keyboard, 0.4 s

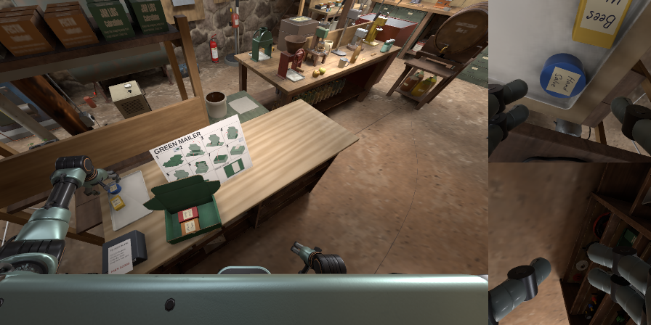R 248 804 109, -3 96 29, -77 -21 60, 30, tips 0 -24 146, 12 23 147, -12 23 147. L -643 676 369, -27 94 18, -57 0 -82, 68, tips 0 43 146, 12 -42 147, -12 -42 147. Base. Head 0 53. Camera 1619, 0 80 60, 100 0 0

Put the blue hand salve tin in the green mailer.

L> a4 f34 w17 k2 q6 j1
